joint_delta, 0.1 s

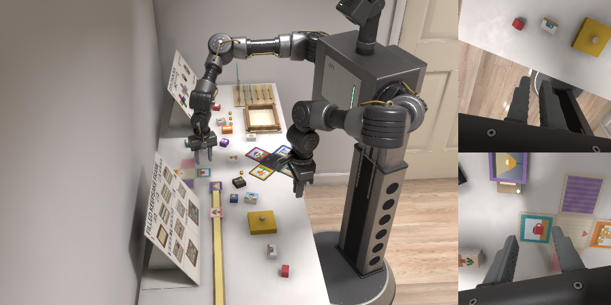R joints 92 29 -125 84 -56 5 59, 561 -285 94, 0 0 -100, 100 -4 0, 43. L joints 121 38 -117 126 -70 15 -16, 438 260 313, 0 0 -100, -18 -98 0, 13. Torso joints 827. Base. Camera 1058 1218 1321, -30 -74 -60, -92 39 -2

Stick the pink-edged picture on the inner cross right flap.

R507452488485507521301521 L500499500501500499502500 B500500500
